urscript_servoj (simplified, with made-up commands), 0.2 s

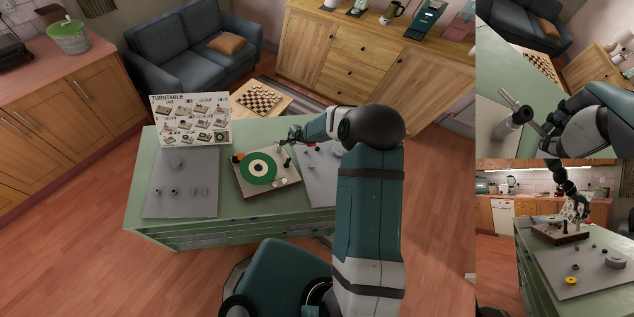R joints -27 52 96 -6 -4, 617 293 142, 4 -2 -100, 87 49 2, 3, tips 15 37 124, 23 55 125, 6 54 126. Torso joints 806. Base. Head 32 58. Camera -1 210 903, 45 28 -85, 53 -85 0
servoj([-0.4633, 0.9105, 1.6686, -0.1072, -0.0626])
rq_move(247)
set_thumb([0.015, 0.037, 0.124])
set_index([0.023, 0.055, 0.125])
set_middle([0.006, 0.054, 0.126])
set_torso([0.806])
set_base([0.000, 0.000, 0.0000])
set_head([0.5584, 1.0118])

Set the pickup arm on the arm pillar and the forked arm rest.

servoj([-0.4634, 0.9156, 1.6667, -0.1108, -0.0624])
rq_move(255)
set_thumb([0.016, 0.048, 0.120])
set_index([0.023, 0.051, 0.124])
set_middle([0.006, 0.048, 0.122])
set_head([0.5613, 1.0122])
